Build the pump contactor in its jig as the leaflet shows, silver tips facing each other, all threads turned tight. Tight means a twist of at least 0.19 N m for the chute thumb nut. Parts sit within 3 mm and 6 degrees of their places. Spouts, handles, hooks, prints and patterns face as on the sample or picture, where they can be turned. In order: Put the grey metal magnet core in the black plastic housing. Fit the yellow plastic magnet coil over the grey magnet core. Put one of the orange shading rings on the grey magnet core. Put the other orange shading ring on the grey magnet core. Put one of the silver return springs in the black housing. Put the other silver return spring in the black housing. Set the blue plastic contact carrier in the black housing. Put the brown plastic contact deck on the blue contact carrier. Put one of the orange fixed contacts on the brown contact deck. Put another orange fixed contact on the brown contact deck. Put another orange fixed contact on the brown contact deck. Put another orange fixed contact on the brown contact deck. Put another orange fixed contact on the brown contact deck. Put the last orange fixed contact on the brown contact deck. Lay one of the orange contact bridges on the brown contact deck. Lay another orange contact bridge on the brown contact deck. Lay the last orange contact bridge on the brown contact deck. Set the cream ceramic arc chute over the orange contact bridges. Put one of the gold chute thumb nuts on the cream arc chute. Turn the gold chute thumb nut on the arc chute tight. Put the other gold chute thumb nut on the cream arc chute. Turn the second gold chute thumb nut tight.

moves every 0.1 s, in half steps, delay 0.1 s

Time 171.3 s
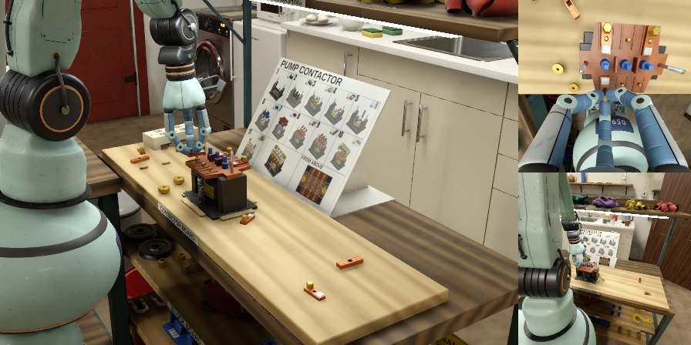C522 R462611556509600497508496400004t500491646i510505646m491506646e423481517

hold
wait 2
R500504500503500502500
R503508499505500503500
R503510499505500503500
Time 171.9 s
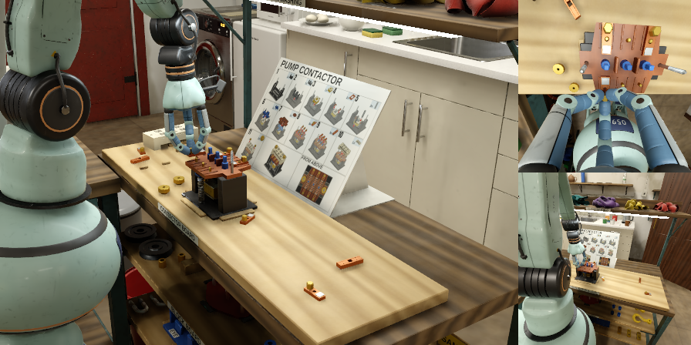C522 R462612556508600498508497400004t500490646i509505646m491506646e423481517

R501510498
R500510500
R500510500
R500510500
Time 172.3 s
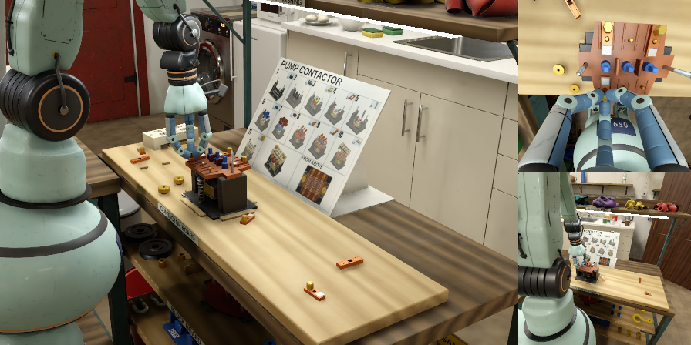C522 R463614556507600500508499400004t500491646i509505646m491506646e425481518

R500510500
hold
hold
hold
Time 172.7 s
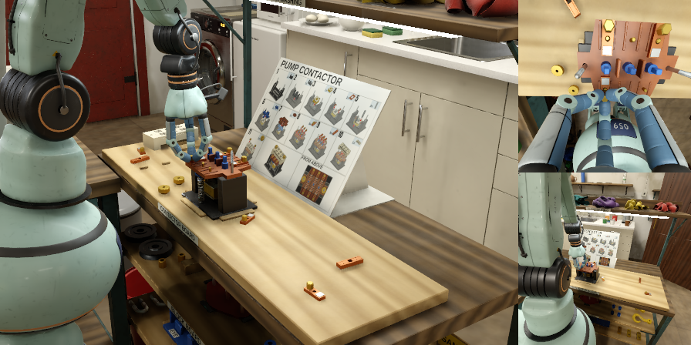C522 R463616556507600500508499400004t500490646i509505646m491505646e426481520

Rt500510495i487494492m512491492
Rt500501500i499500500m501500500
Rt500498500i502501500m498501500
Rt500496500i503502500m497502500
Rt500495500i504503500m496502500
Rt500495500i505503501m495502500
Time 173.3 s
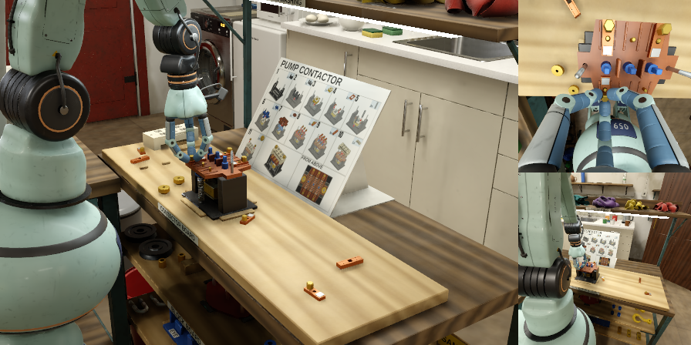C522 R463616556507600500508499400010t500487647i511506646m488507647e426481520

Ri505503501m497501500
Ri501501500
hold
hold
R500488500
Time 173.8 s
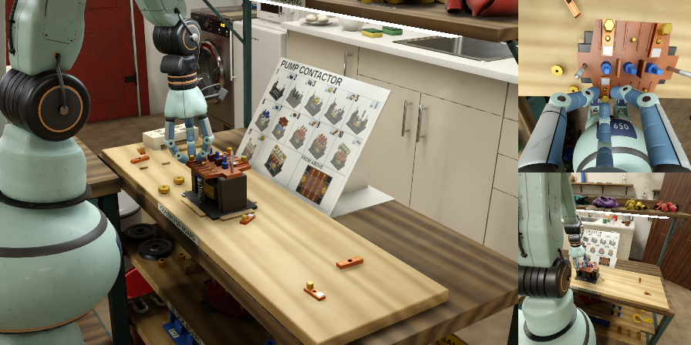C522 R463616556507600500508499400019t500483647i515509647m485509647e426482520

R501474498499502502500
R507456490499506502500
R516448475502512501500
R534464448502524501500
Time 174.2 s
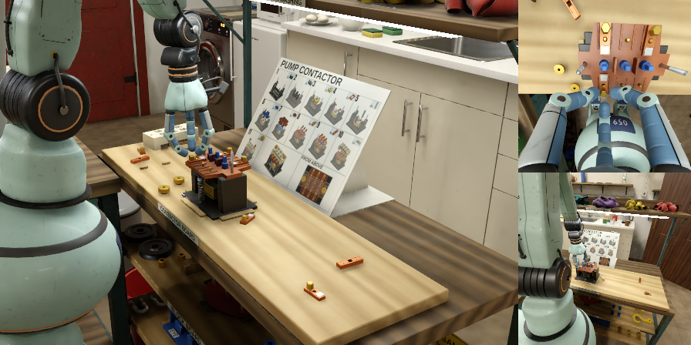C522 R463610555506600499506499400019t500483647i515509646m485509647e422480516

R550490423502536501500
R558514411502544501500
R560526408502546501500
R561530406499546502500
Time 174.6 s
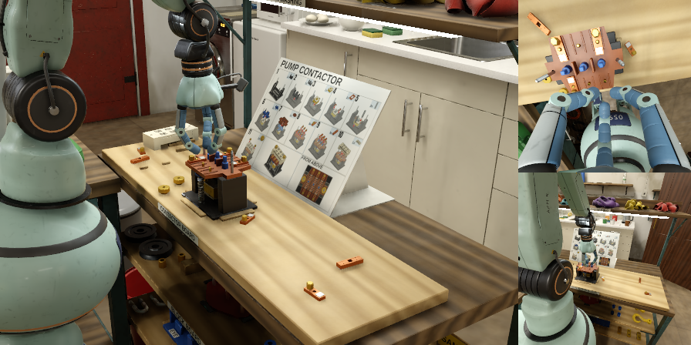C522 R472607541505600501481501402019t500483647i515509646m485509647e419479512

R558530407499544502500
R558530407500544500500
R558530407500546500500
R559532405499546502500
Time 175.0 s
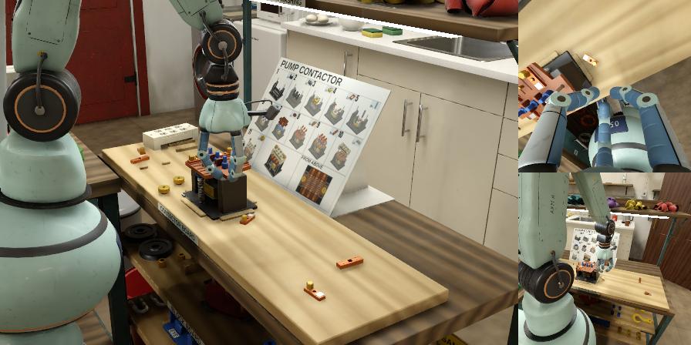C522 R485613521503600501450502413019t500483647i515509646m485509647e431482513

R561532406499544502500
R559530405500544500500
R558530407498546499500
R558532407497546501500
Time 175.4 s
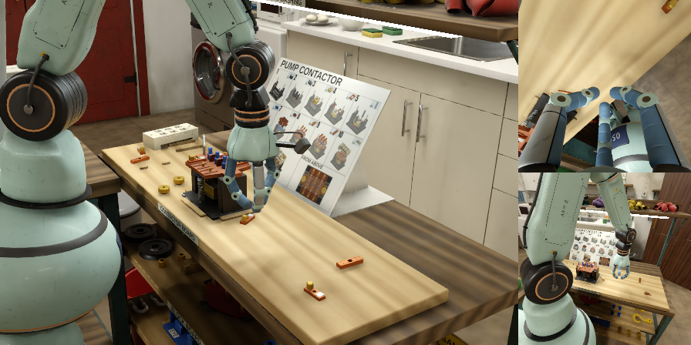C522 R498619501502600501424502435019t500483647i515509646m485509647e446487508

R559532409499544502500
R556530410499544502500
R555530412499544502500
R547526423499538502500
